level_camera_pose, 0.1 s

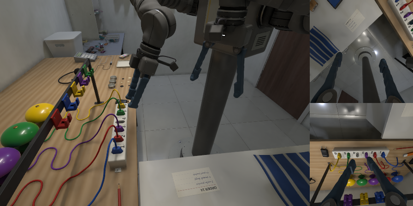R -80 313 458, -36 92 -13, 30 -1 -96, 38. L 175 228 415, 0 100 0, -71 0 71, 124. Camera 1282, 0 58 81, 100 1 0
R480578365464592487530499404038 L544557354500600500429500571124

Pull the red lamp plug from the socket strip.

R480588352456589485521494402038
